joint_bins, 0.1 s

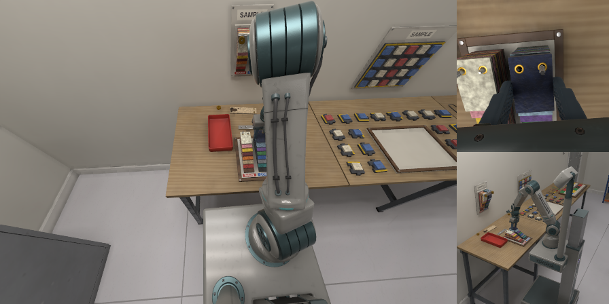R joints -16 27 -30 123 29 34 -33, 482 -53 86, 6 4 -100, -2 -100 -4, 47. Torso joints 496. Base. Head -5 56. Camera -6 144 695, 56 -5 -83, -9 -100 0

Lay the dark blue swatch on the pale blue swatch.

128 128 128 129 129 125 128 85 128 128 128 128 128 128
